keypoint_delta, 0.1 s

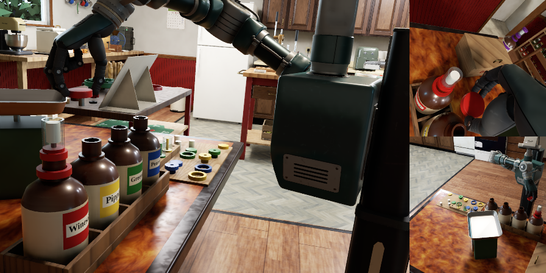R -224 109 697, 2 100 0, -86 2 -51, 38, tips 15 20 124, 24 73 125, 7 73 125, -10 41 58, -22 41 52. Base. Camera 1202, 2 25 97, 100 -7 0

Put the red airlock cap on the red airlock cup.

R482495450482502495513500502t501506499i500496499m500498500r500500500l501499501 B500500500
